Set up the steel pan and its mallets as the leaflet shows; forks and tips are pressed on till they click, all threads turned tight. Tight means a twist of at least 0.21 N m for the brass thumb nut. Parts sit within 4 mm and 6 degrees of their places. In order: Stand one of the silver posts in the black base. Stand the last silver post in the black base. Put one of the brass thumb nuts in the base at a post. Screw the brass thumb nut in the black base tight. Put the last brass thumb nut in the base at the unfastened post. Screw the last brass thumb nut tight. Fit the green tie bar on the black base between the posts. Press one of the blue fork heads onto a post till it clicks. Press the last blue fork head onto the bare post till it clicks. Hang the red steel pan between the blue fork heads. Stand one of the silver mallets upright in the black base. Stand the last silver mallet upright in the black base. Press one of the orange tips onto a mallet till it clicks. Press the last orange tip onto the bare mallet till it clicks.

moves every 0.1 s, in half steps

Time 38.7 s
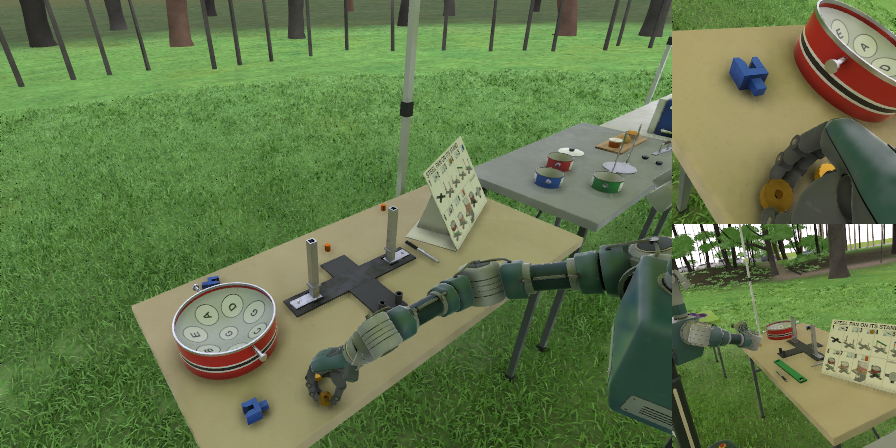C531 R488701397492598484410500543024t515526624i524564625m507564625r491540559l479540553e584659441

hold
hold
Rr499501499l500501499
hold
R502480499e494478509
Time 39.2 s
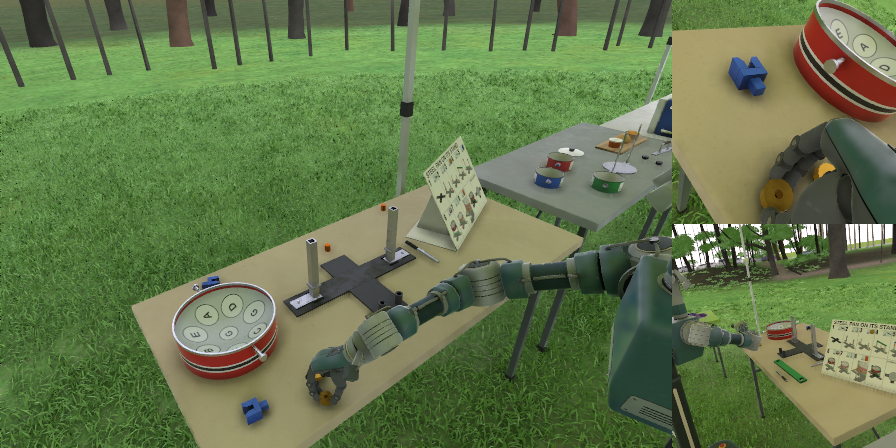C531 R488701398492598484410500543024t515526624i524564626m506564625r490541557l479541552e584659441

R502444499r500501499l500501499e485452517
R500408500e481438518
R500384498e481436512
R500374500r500502499e480418514
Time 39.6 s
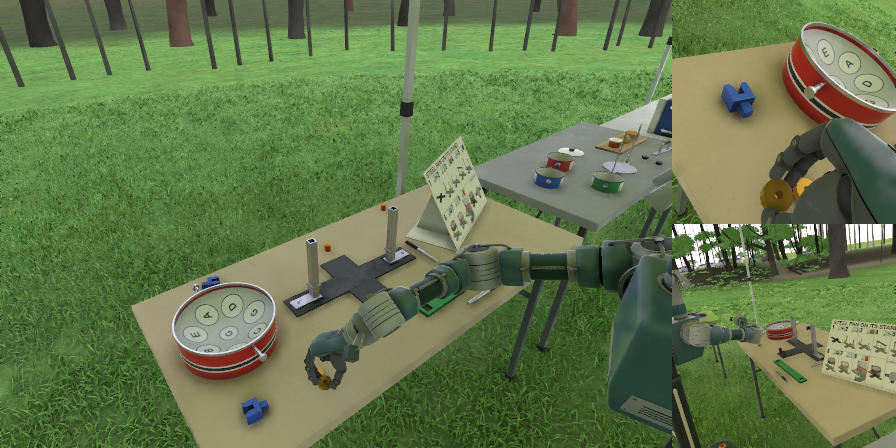C531 R488684398492598484410500543024t515526624i524564626m506564625r490542556l478542551e581648445

R502368499e479408509
R502370500t501513497i499493498m500494498e485400509
R500370498t501514497m500493498e489390503
R500376500502500500500t501515497i499492498
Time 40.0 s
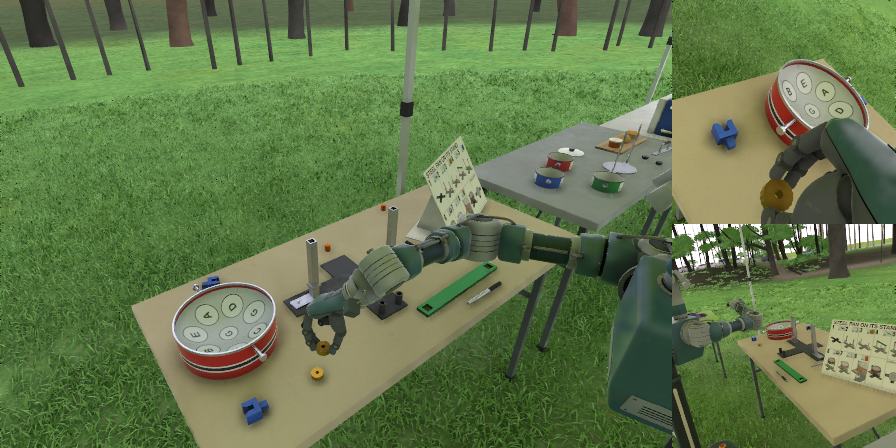C531 R488657397492598484410500543023t515526624i524564626m506564625r490543556l478542551e578626447

R502386500e500392494
R500404498t501515496m500493497e504392491
R500420500500500500500e511402490
R502450499t501512497i499494498m500494498e507440489
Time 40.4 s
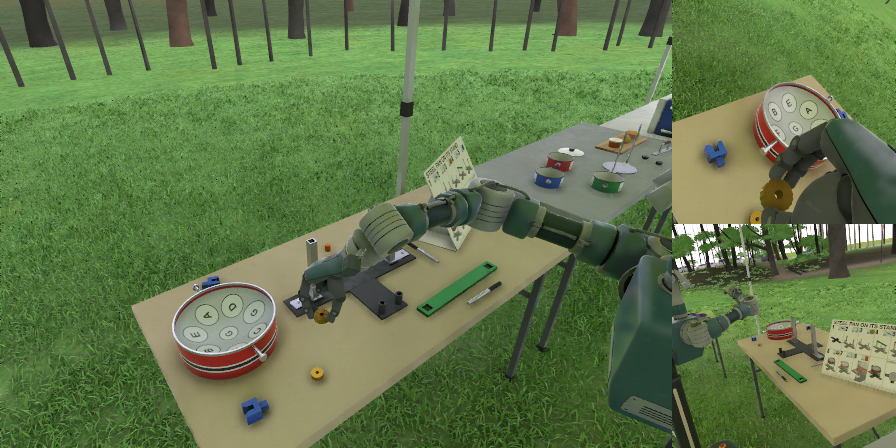C531 R488636397492598485410499543023t515526625i524564626m506564625r490543556l478542551e579605445

R502476500t501510497i499495498m500495498e503472495
hold
R500500498
hold
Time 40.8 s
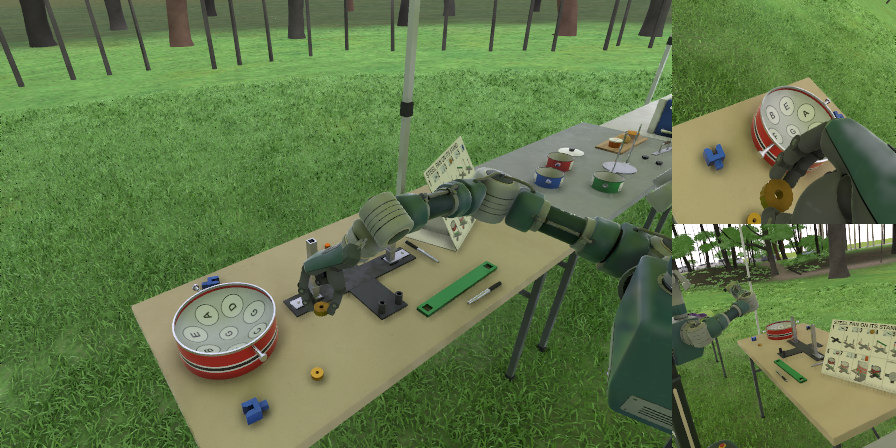C531 R488633398492598484409499543024t515526624i524564625m506564625r490543556l478542551e580602445

hold
hold
hold
hold
B502501497
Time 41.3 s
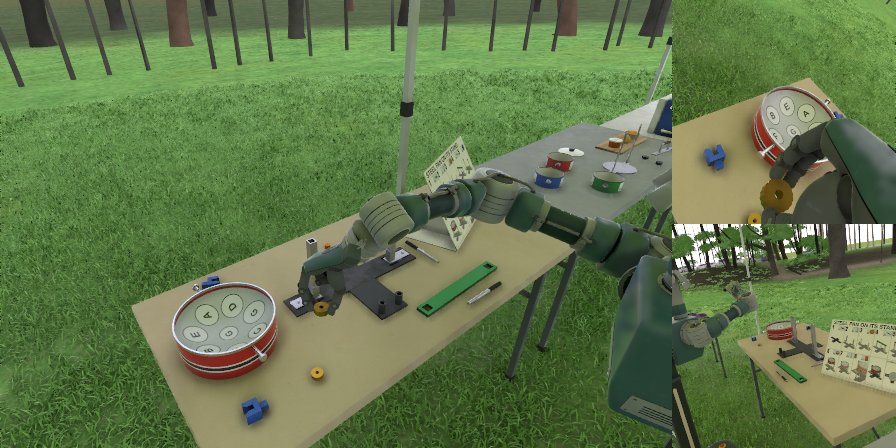C531 R488633398492598484409499542024t515526624i524564625m506564625r490543556l478542551e580602445

R503500497 B507504489
B514508476
B521512462
B527515450
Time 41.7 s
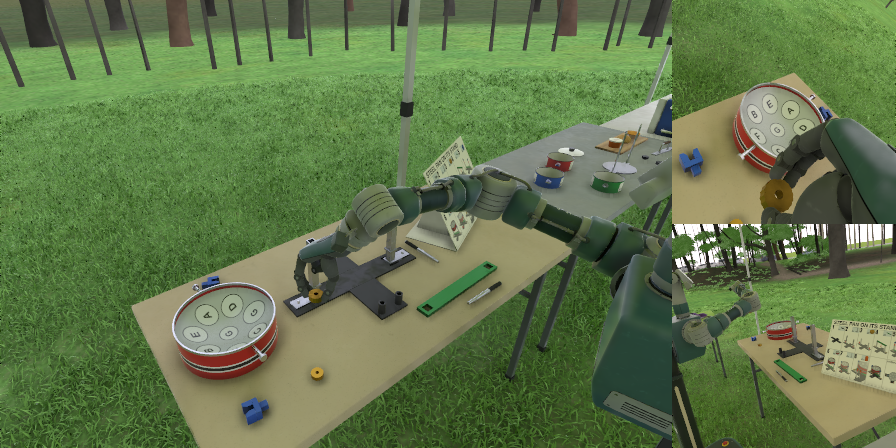C531 R485633410491598485413499550024t515526624i524563625m506564625r490543556l478542551e579602449

B533518441
Rt502511498 B538520433
B541522426
B544523422
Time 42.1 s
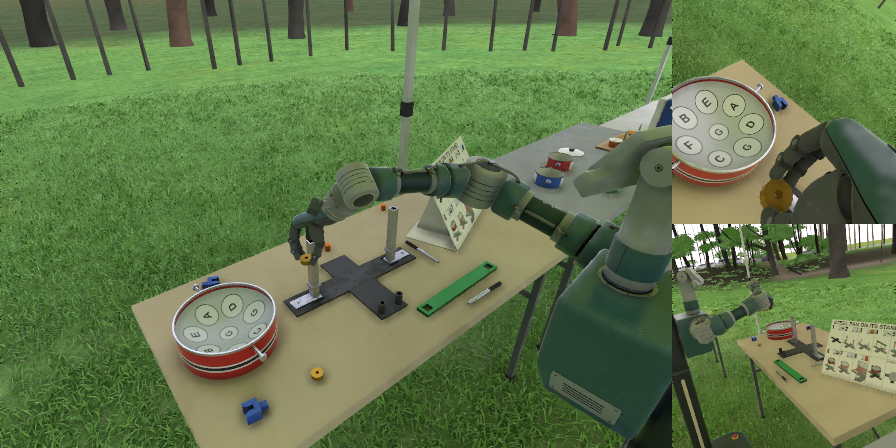C531 R479633443488598487425499566024t516526624i524564625m506564625r490543556l478542551e580602461

B545523420
B544523421
B542522424
B540521429
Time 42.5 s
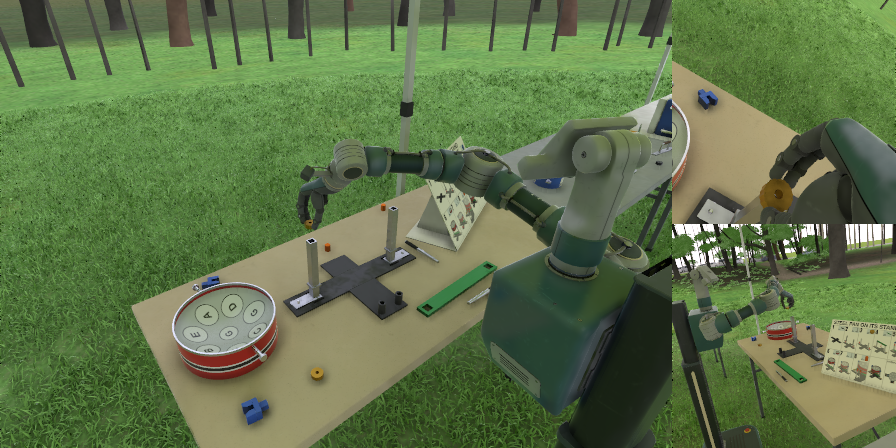C531 R480633481486598490442499581024t516526624i524564625m506564625r490543556l478542551e583602476

B536519435
B531516444
B525513455
B518510467
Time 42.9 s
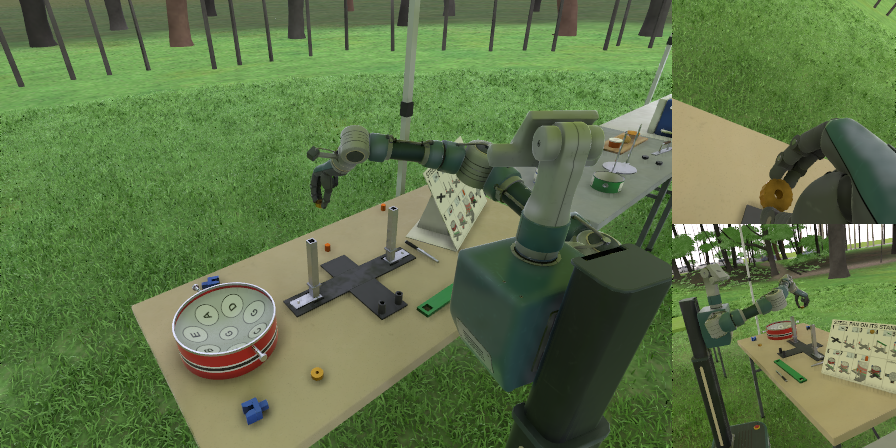C531 R487633506484598493455499589024t516526624i524564625m506564625r490543556l478542551e588602487

B510507480
B504503492
hold
hold
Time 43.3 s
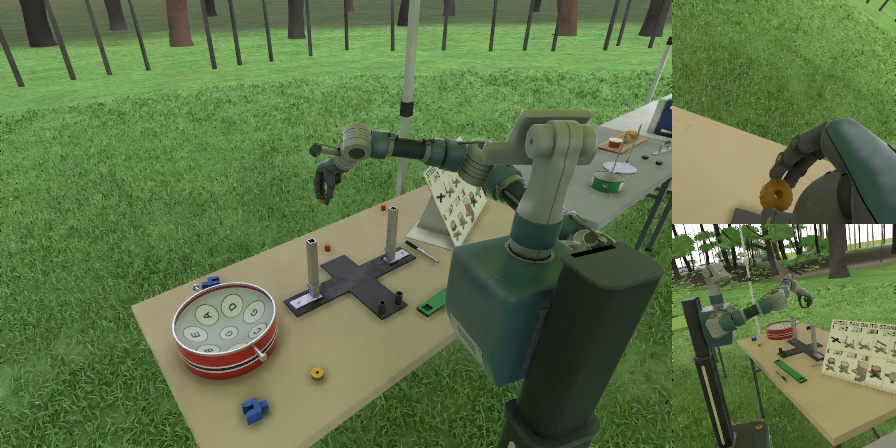C531 R488633509484598493457499590024t516526624i524564625m506564625r490543556l478542551e589602489

hold
hold
hold
hold
hold
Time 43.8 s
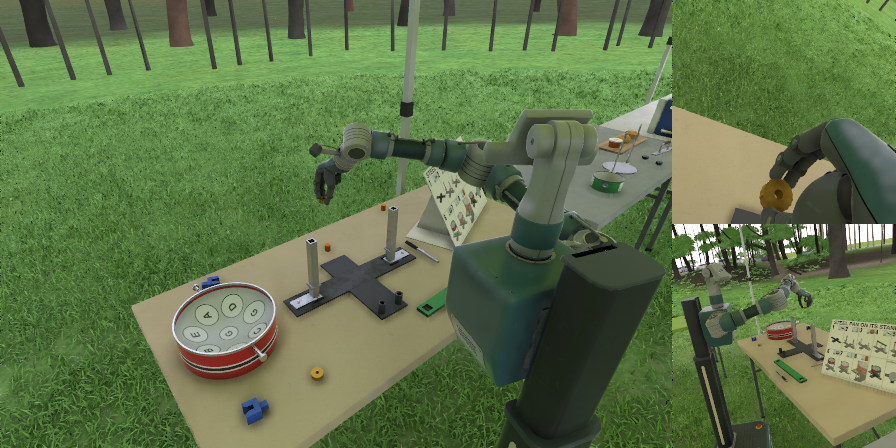C531 R488633510484598493457499590024t516526624i524564625m506564625r490543556l478542551e589602488

Re495518503
Re488542505
R499500498e484558504
R499498498e479566501
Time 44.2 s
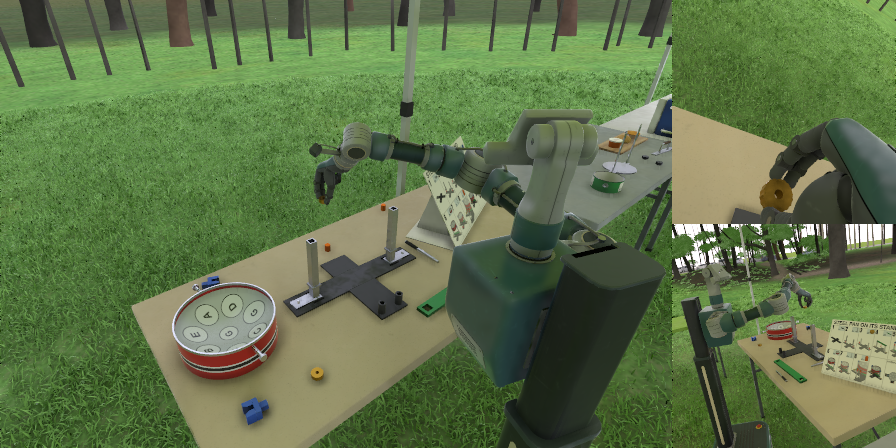C531 R488633510484598493457499590024t516526624i524564625m506564625r490543556l478542551e587609489

Re478568497
Re473560493
Re473558491
hold
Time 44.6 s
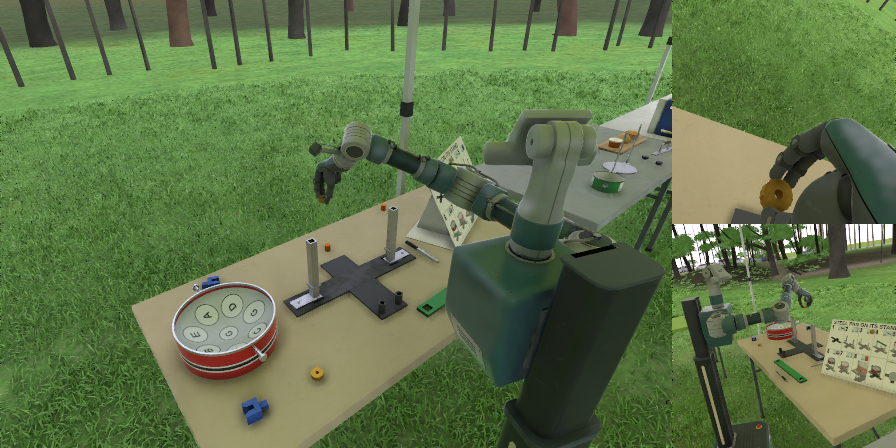C531 R488633510484598493457500590024t516526624i524564625m506564625r490543556l478542551e582621488

hold
hold
Re489524495
hold
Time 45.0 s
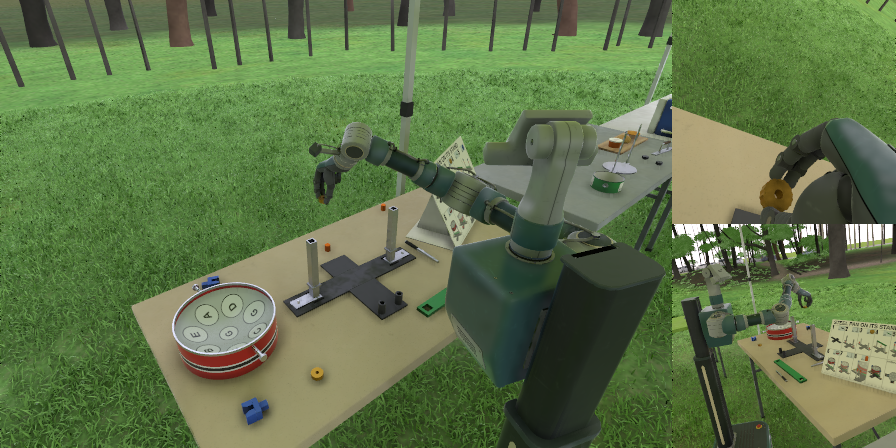C531 R488633510484598493457499590024t516526624i524564625m506564625r490543556l478542551e581623488

Re491522496
Re489518493
hold
R502486499500498500500e500494500
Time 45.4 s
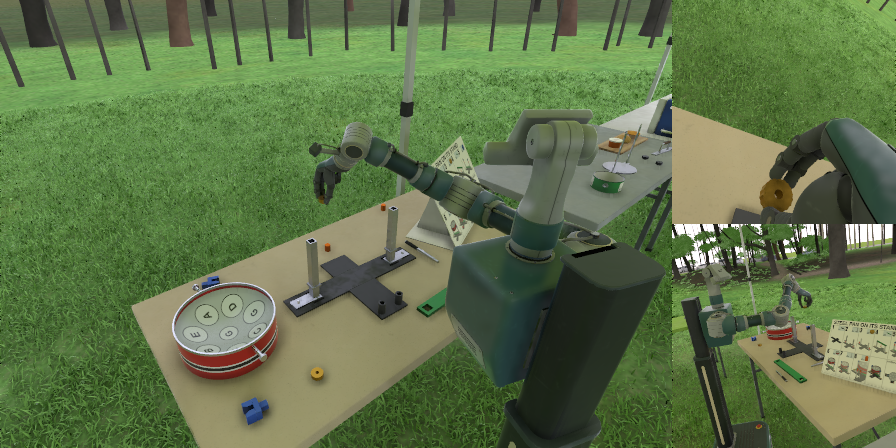C531 R488633510484598493457500590024t516526624i524564625m506564625r490543556l478542551e580626487

R512452503500492500500
R534430513500484500500e550424521
R574440527500476500500e592432538
R611462542500472500500t500512497m500494498e619474542
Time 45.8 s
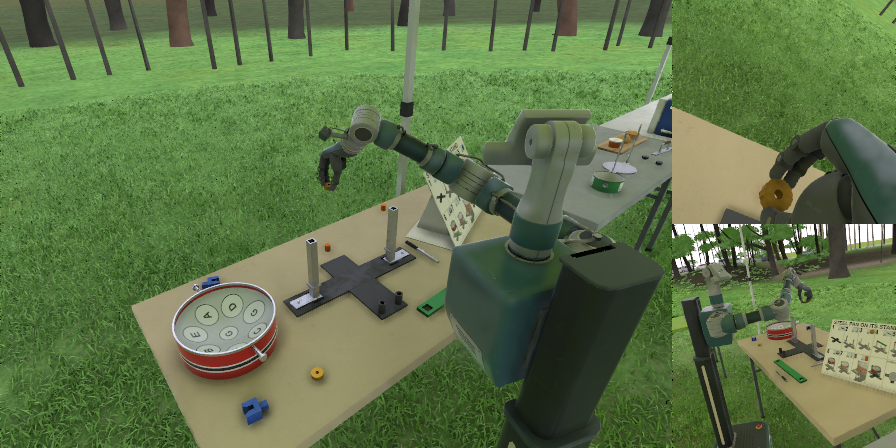C531 R495622512485599492448499585024t516526624i524564625m506564625r490543556l478542551e589614491

R626486548498470501500t500514497i499494499e616514538
R628496549498470500500t500515496i499493498m499493497
R625500546498472500500
R623502545500472500500m499492497
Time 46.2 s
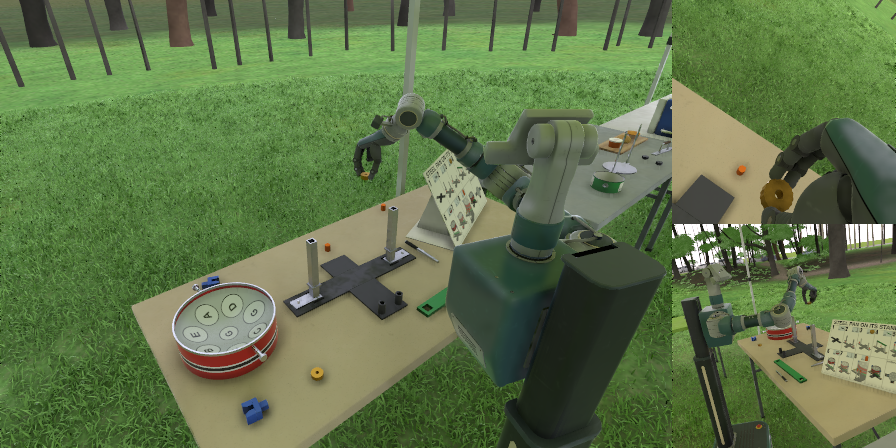C531 R522621523487598488431499572023t515526624i524563625m506564625r490543556l478542551e613619497

R621504545500470500500t501513497i499494498m500493497
R613522543499470498500t501511498i499495499m500494498
R592560536499472498500t501510498i499496499
R568596525500476498500m500495498
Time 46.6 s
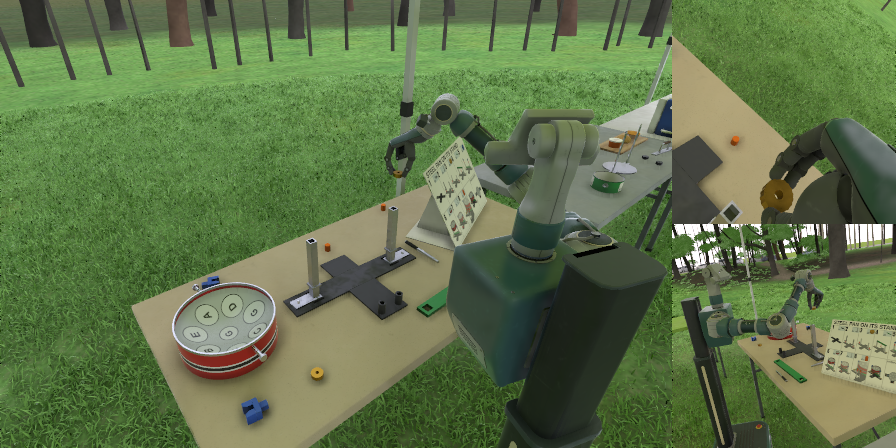C531 R546626532490598486418500557024t515526625i524564625m506564625r490543556l478542551e631627497

R544620515500478500500
R525628506500480500500
R512632501500484500500
R506632500500486500500
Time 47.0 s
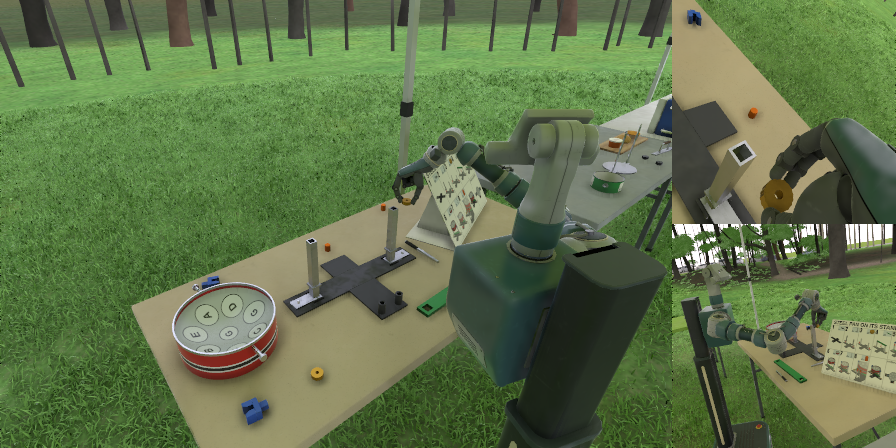C531 R552653534492598484410499544024t515526624i523564625m506564625r490543556l478542551e640643493

R502632499500486500500
R500630498500488500500
R499620498500490500500
R497604495500492500500
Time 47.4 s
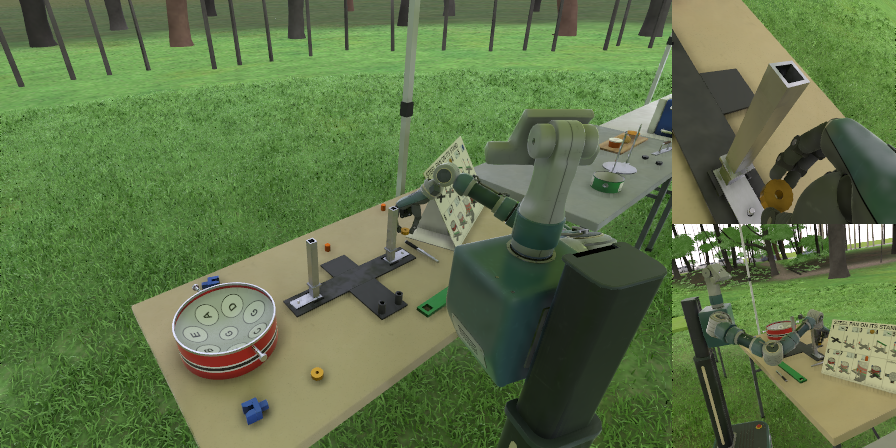C531 R553680535493598483407500536024t515526625i523564625m506564625r490543556l478542551e642656488

R499582496
R499558496500498498500
R499528498
hold
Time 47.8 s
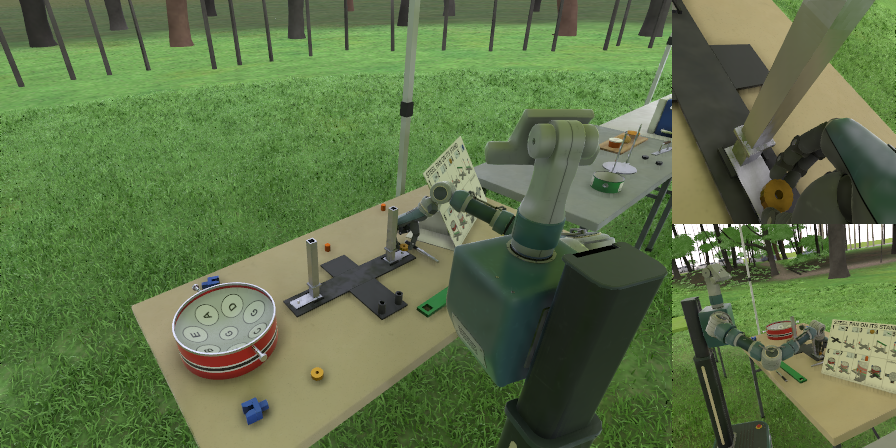C531 R553693534494598483406500534024t515526625i523564625m506564625r490543556l478542551e641661486

hold
hold
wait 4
R496500499501500502500
R492504500503500505500
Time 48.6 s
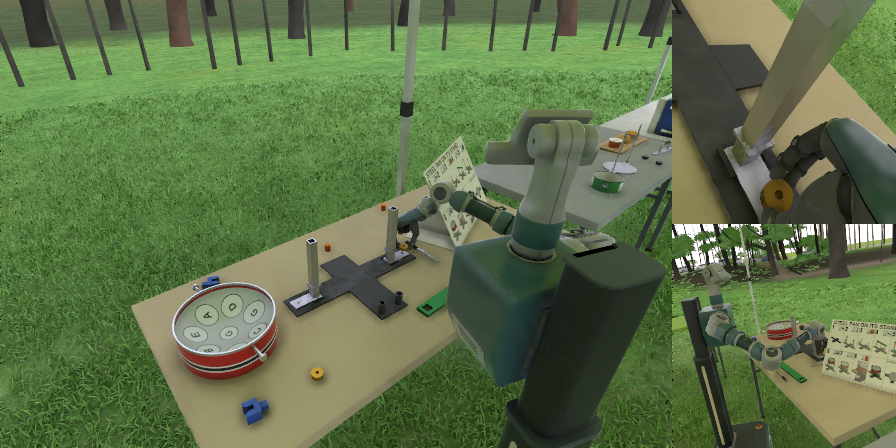C531 R553693535494598484406500534024t515526625i523564625m506564625r490543556l478542551e641661486

R494508499
R497508497
R499508498
R499506498
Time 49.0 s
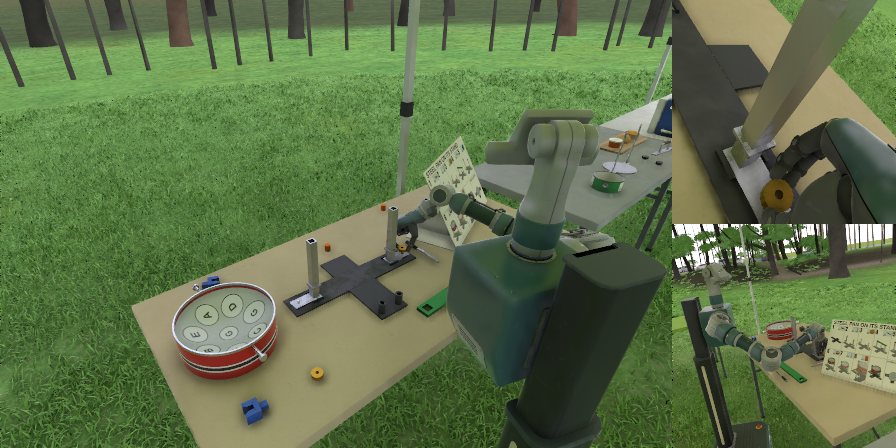C531 R552695535492598484406498534024t515526625i523564625m506564625r490543556l478542551e641662485

R499504498500506500500
R499502498502516500500t502512497
R500502498502528499500
R500500498500536498500t502514497i500495499m500494498
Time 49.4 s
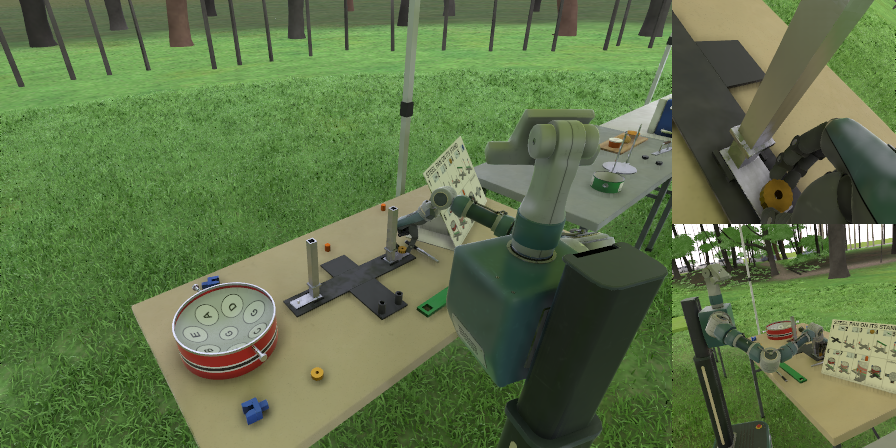C531 R552696535491599486410498544024t515526624i523564625m506564625r490543556l478542551e643663484

R499500498500540500500t502515496i499494498
R500500498500542500500
R500500498500542500500t502516496m500493498
R499500498500538500500t502515496
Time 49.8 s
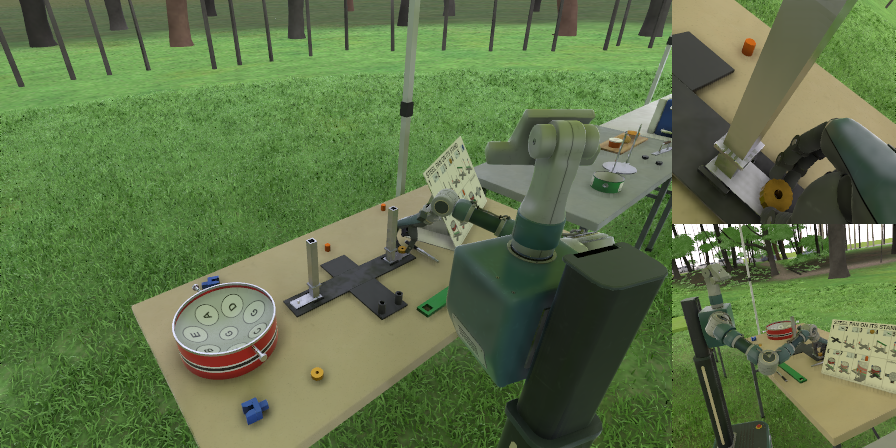C531 R552696535487599489427498568023t515526624i523563625m506564625r490543556l478542551e645665482

R499500498500524500500
hold
R499500498500502500500
hold
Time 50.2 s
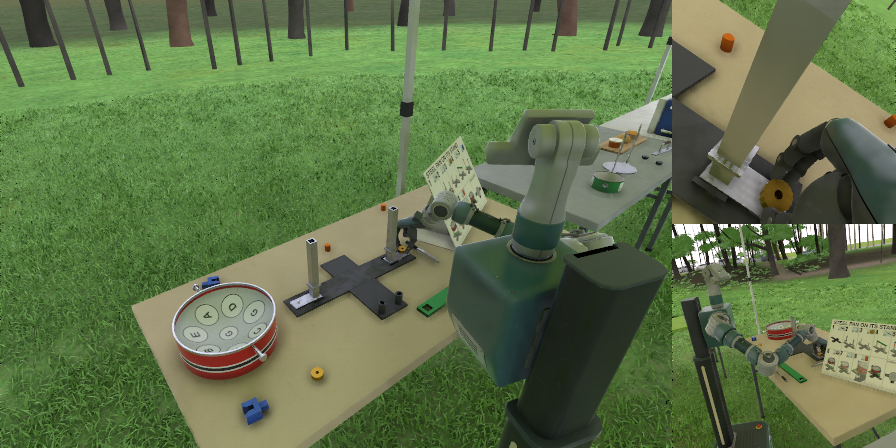C531 R552696535486599490435498576023t515526624i524563625m506564625r490543556l478542551e646666481

hold
Rt501512497i500496499m499495498
Rt500504499i500498499m500498499
Rt500499500i500501500m500501500
Rt500499500
Rt500498500i500502500m500502500
Rt500498500i500503500m500503500
Rt500496500i500504500m500504500
Rt500497500i500505500m500504500r500499501l500500501
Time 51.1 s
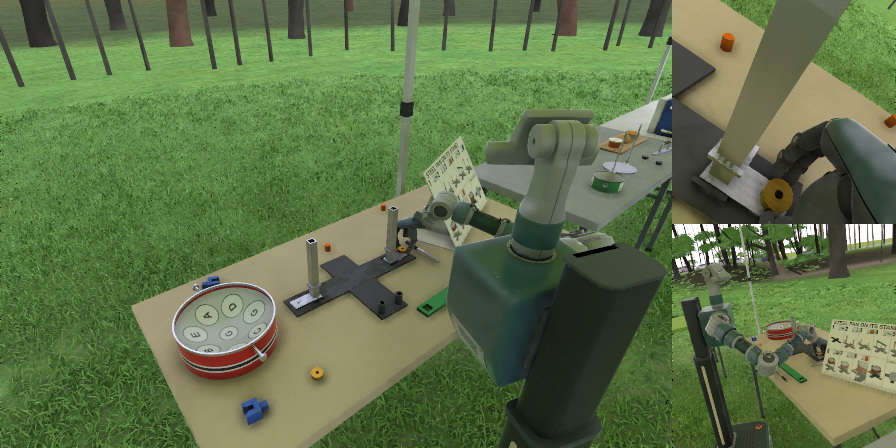C531 R552696535486599490435498576032t515521624i524568625m506568625r490543556l478542551e646666481

Rt501500500m500503500r500498504l500498504
Rt500501500m500502500r500499503l500499503
R497498495t500502500r500498506l501498505
R490496473498502501500i500501500r500499504l500500503e504498499
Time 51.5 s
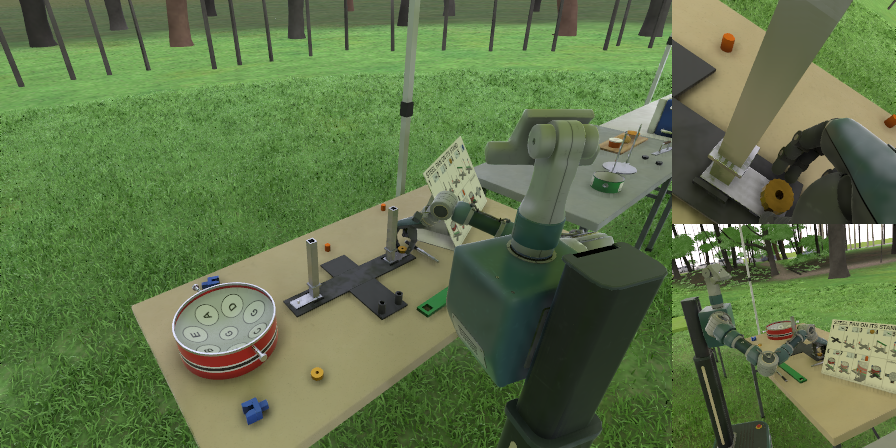C531 R552696534486598490435498576034t515522624i524571625m506571625r490541561l478540555e646666481

R487496453493504504500r500500504l500500503
R506498475r500500502l500500502
R530500512r500500502
R545500534r500500502
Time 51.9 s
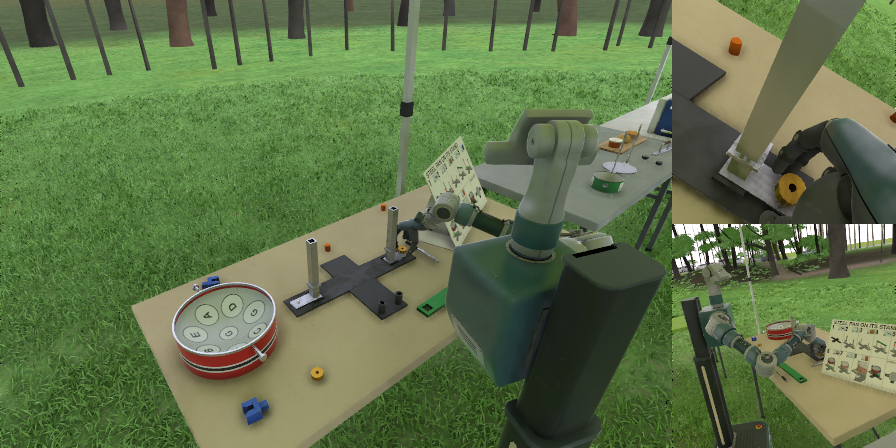C531 R553695532483598487436499576038t515522624i524572625m507578626r490541564l478540558e648666480

R546500540m499492498r500500502l501500501
R512502542i499496500m499491498
R474502539i498493500m500497500r500499501
R453498513m500501501l500499501
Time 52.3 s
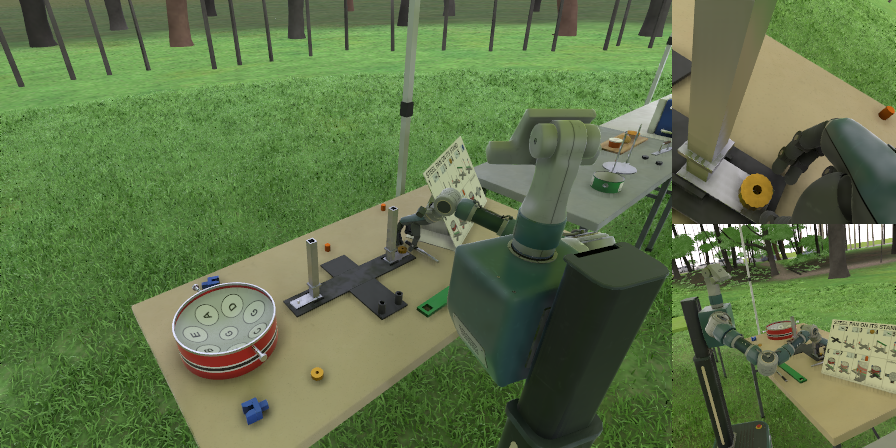C531 R554696540483598487436499577033t515522624i524571626m506569625r490540566l479540559e647665482

R458498485i500499500
R465498468i500501500
R464498464t507505500m500501500
R483498452t509508500
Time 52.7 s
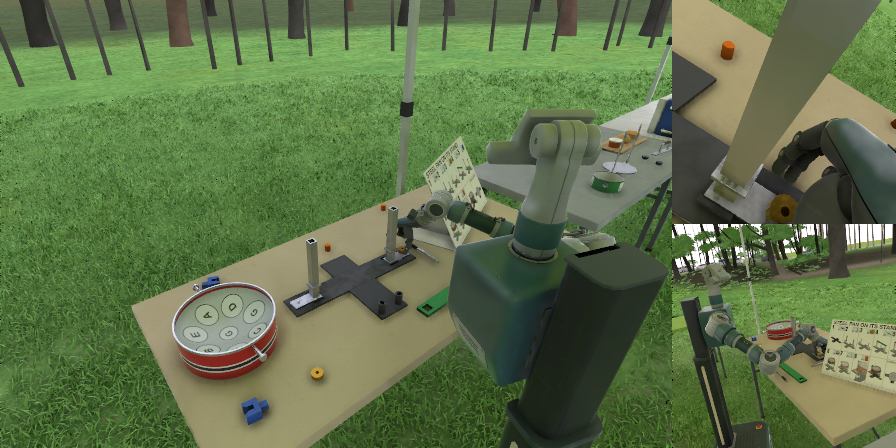C531 R547695534484598487436499577038t514519625i523571626m506571626r490540566l479539559e642666482

R515500450t507510500
R539500477t501502500
R544498513
R545500536t498498500
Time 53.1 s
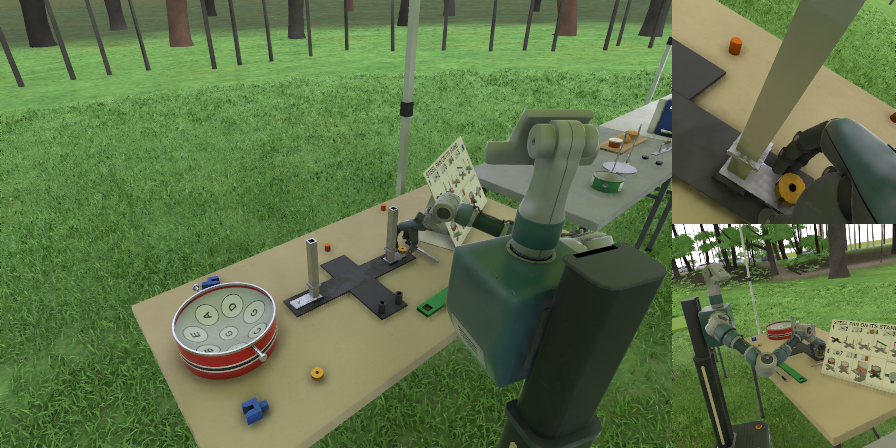C531 R553695532483598487436499576037t516523625i524572626m508578627r490540566l479539559e648667480

R544502540m498492498
R511502540t499499500i499496499m499492498
R474500539i499493499m500498499
R453498513
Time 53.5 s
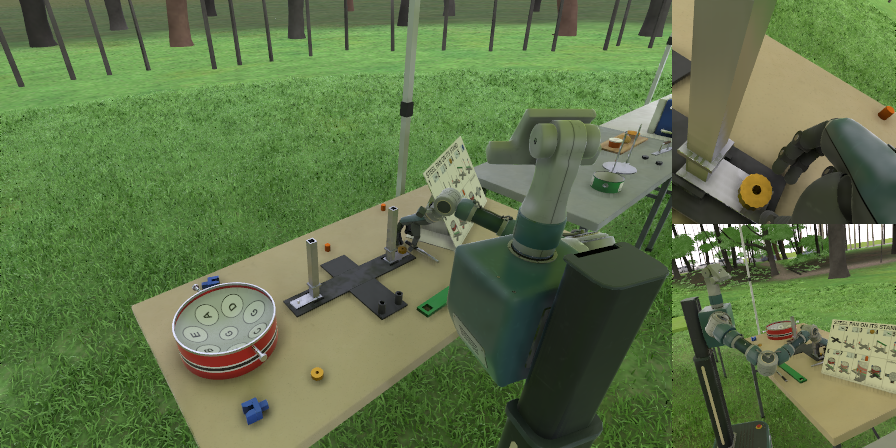C531 R554696540483598487436499577033t515522625i523571625m506570625r490540566l479539559e646665481

R459498483i500499500m500502500
R463498468i500501500e484502504
R462500464t507504500
R483500454t509508499
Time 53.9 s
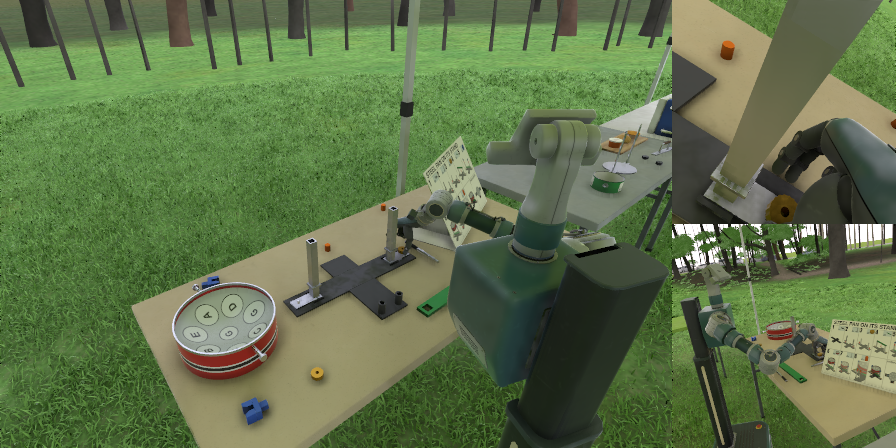C531 R547695534484598487436499577038t514519625i524571625m506572625r490540566l479539559e642665483

R515500450t507510499
R539498477t501503500
R544498513t498500500
R545502534t498498500m500497500
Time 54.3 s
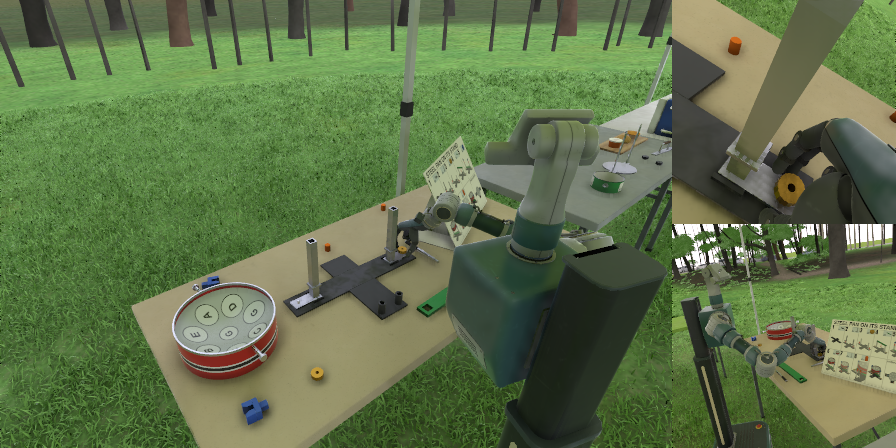C531 R553695532483598488436499576037t516524624i524572625m507578626r490540566l479539559e648666480

R544502540m499492499
R511502540i499496500m499492499
R474500539i499493499m500498499
R453498513i500497500m500501500
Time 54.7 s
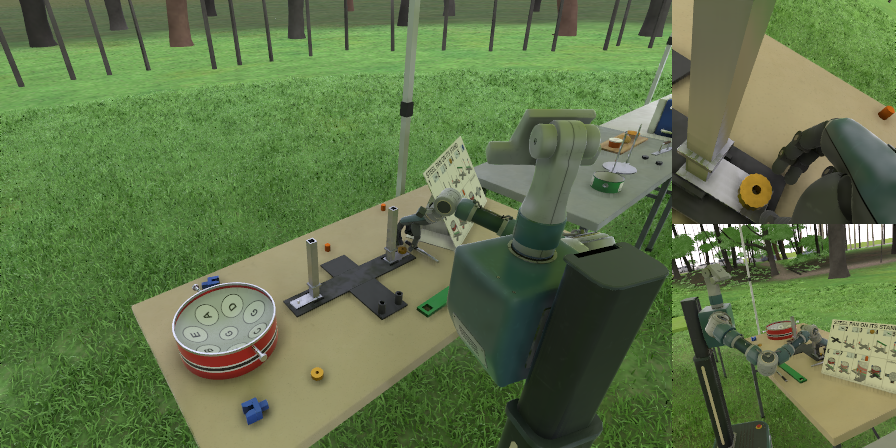C531 R554696540483598487436499577033t515522624i524571625m506570625r490540566l479539559e647665482

R459498483i500499500
R463498468i500501500
R462500464t506504501
R481500452t508508501
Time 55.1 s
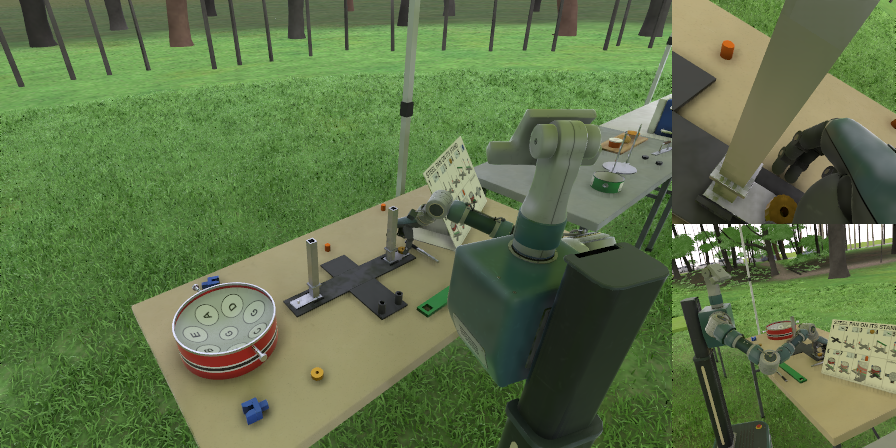C531 R547696534484598487436499577038t514518625i524571625m506571625r490540566l479539559e642666483

R513500450t506510500
R541500477t501503500
R546500514t499500500
R545500534e527482501
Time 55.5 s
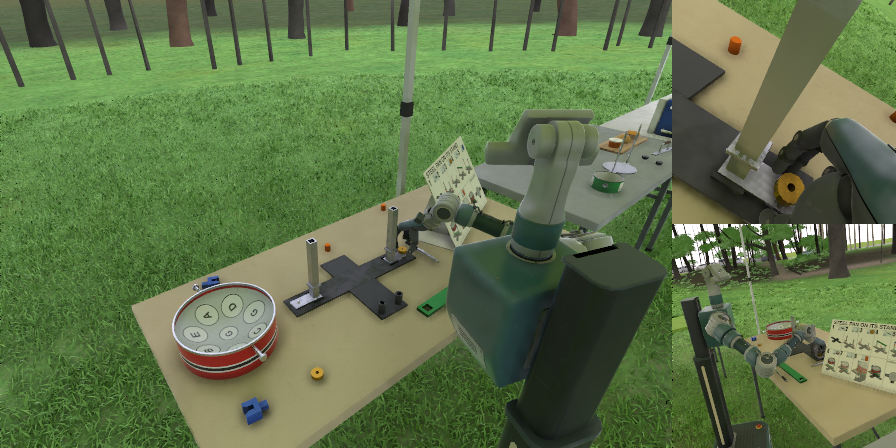C531 R554696532483598488436499576037t516524625i524572625m507578627r490540566l479539559e648667480

R542502539m499492498
R511502540i499496500m499492498
R474500537i498493500m500498500
R453498513t500499500i499497500
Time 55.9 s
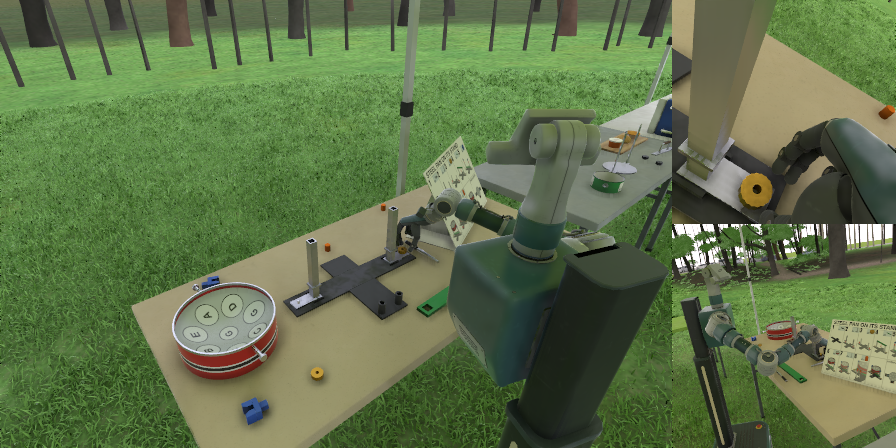C531 R554696540483598487436499577033t515523625i523571626m506570625r490540566l479539559e647664482

R458498485i500500499m500502501
R463498468i500501500m500501500
R462500462t507504500
R483500452t509508499
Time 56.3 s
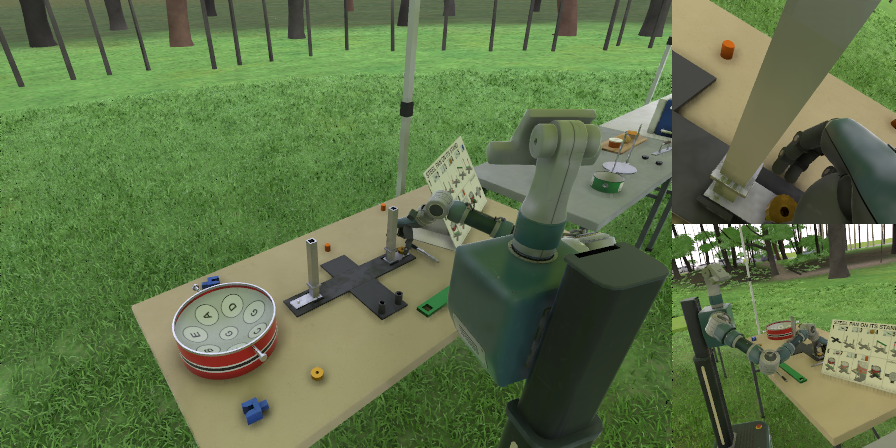C531 R547696534484598487436499577038t514519625i523571626m506571625r490540566l479539559e642665483

R515500450t506510499
R539500477t501503500
R544500513t499500500
R545502536t498498500
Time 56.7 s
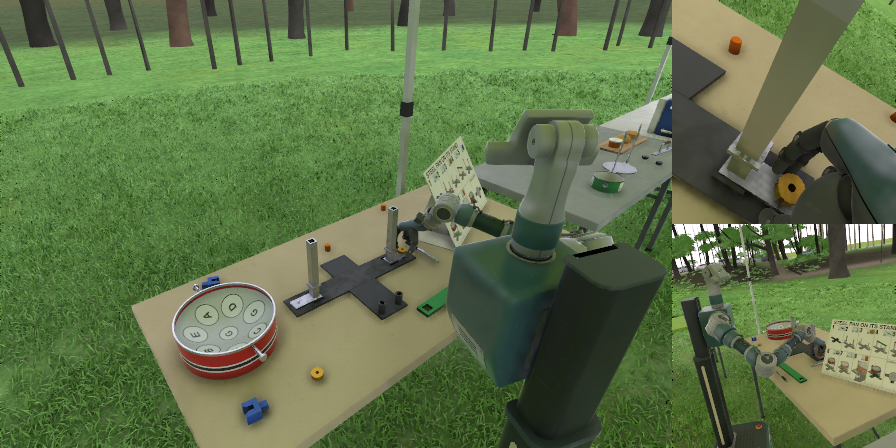C531 R553696532483598488436499576037t516524624i524572626m507578627r490540566l479539559e648666480

R544502540m499492498
R513502540m499493498
R474500537i499493499m500498500
R451498513i500497499m500501500
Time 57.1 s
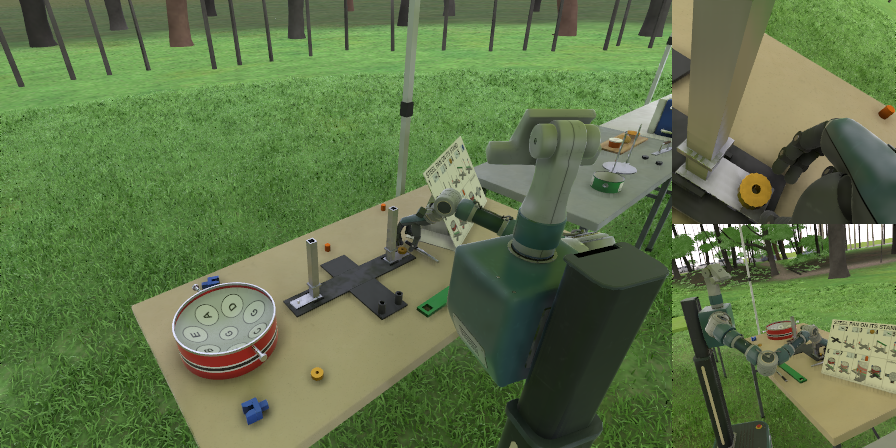C531 R554696540483598487436499577033t515522624i523571625m506570625r490540566l479539559e647665482

R457498483i500500499
R463498468i500501500m500501500
R464500464t507505500
R483500454t509508500
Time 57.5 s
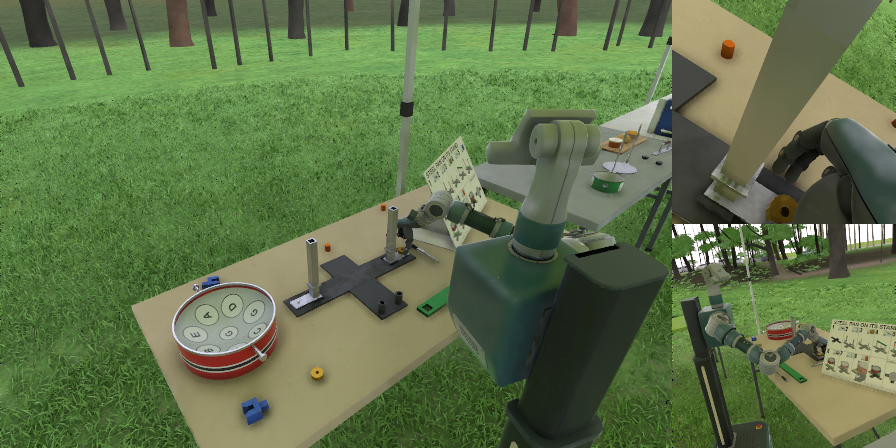C531 R547696534484598487436499577038t514519624i523571625m506571625r490540566l479539559e642666482

R515500450t507510500e536504487
R539500477t501503500e547494487
R544500513t499500500
R545500534t498498500
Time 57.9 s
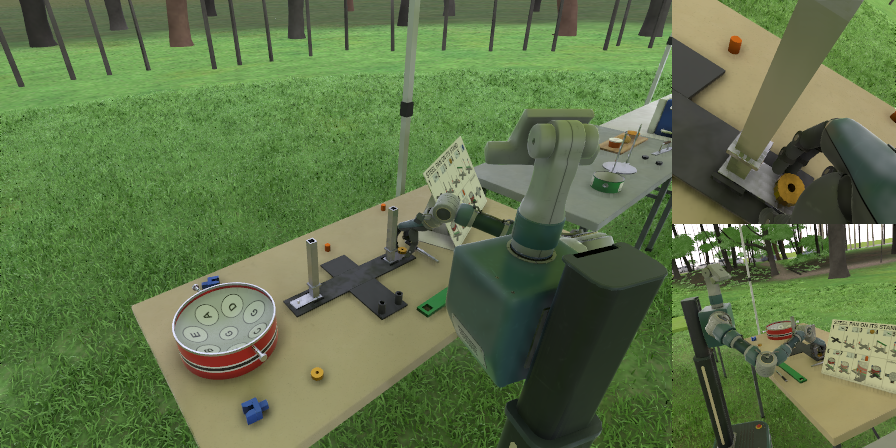C531 R553696532483598488436499576037t516524624i524572625m507578626r490540566l479539559e648666480

R544502538m499493498
R513502540t499499500m499492498
R474500539i499493499m500498500
R451498513
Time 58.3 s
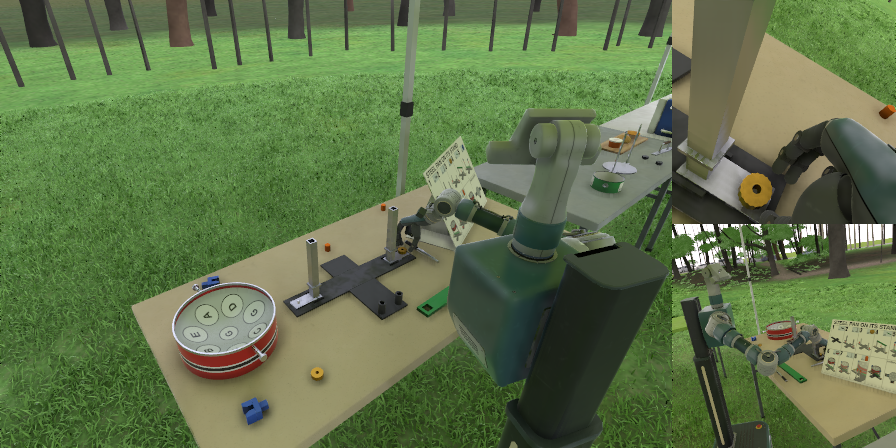C531 R554696540483598487436499577033t515522624i524571625m506570625r490540566l479539559e647664482

R456498485i500499500
R463498468m500501500
R461500465t507504500i500501500
R478500466t510508500
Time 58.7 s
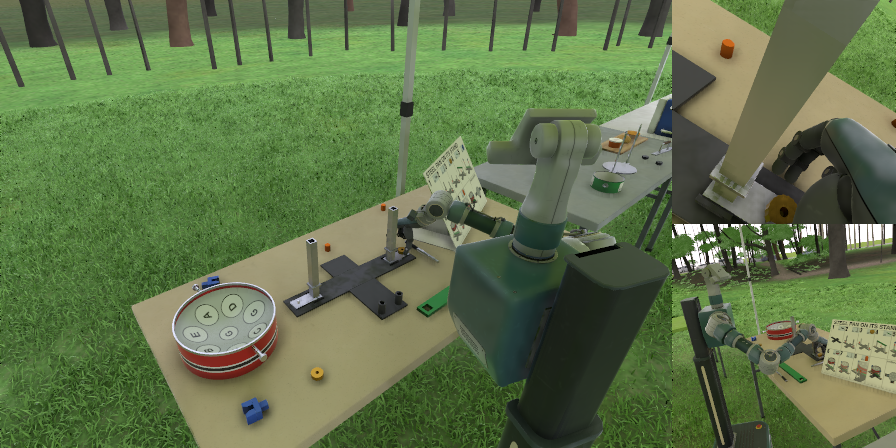C531 R547696535484598487436499577039t513518624i524571625m506571625r490540566l479539559e642665483

R505500472t508511500
R529500493t502504500
R532498512t499500500
R521500514t497498500
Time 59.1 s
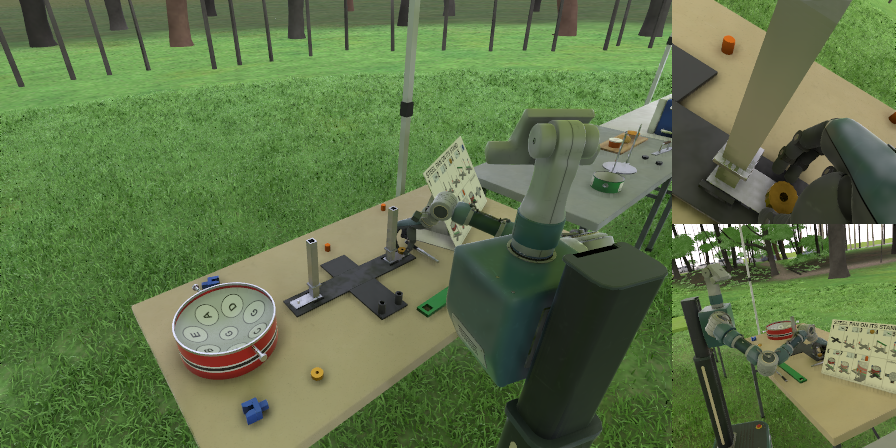C531 R552696534484598487436499577033t517524624i524571625m506571625r490540566l479539559e646666481

hold
hold
R499498498
R498498493
R490498473
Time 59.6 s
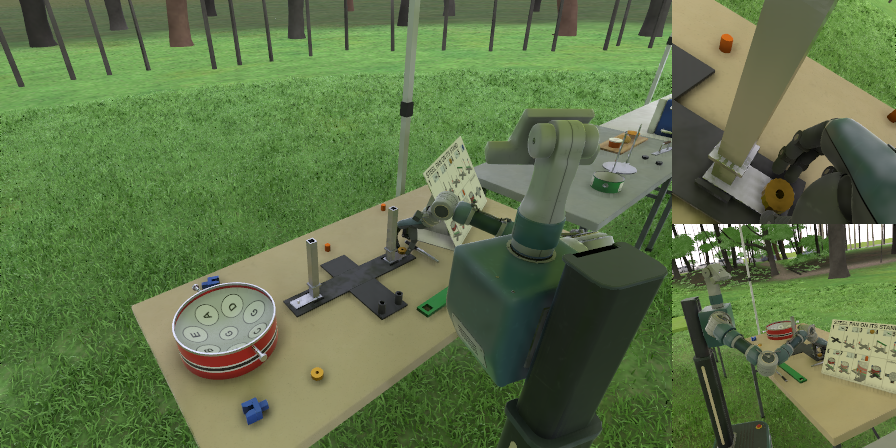C531 R552696534484598487436499577034t515523624i524571625m506571625r490540566l479539559e646665481

R487500455498500500500
R504500476
R528500511
R545500534m499494499
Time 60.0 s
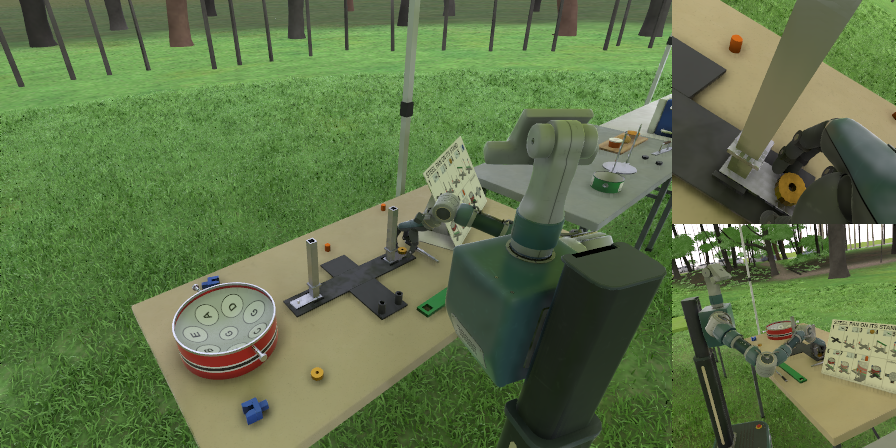C531 R553696532483598487436500576038t515523624i524572625m507579627r490540566l479539559e648666480

R544502540m499491498
R512502542i499496500m499490498
R474502539i498493500m500498500
R455498513m500501500
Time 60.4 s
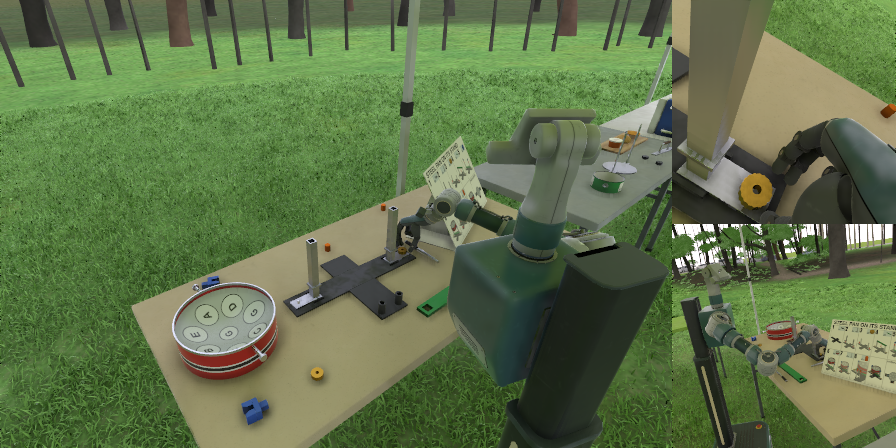C531 R554697540483598486436500577033t515522624i523571626m506569625r490540566l479539559e646665482

R459498483i500499500
R463496468m500502500e484502504
R462498464t507504500
R485498455t509508500i500501500
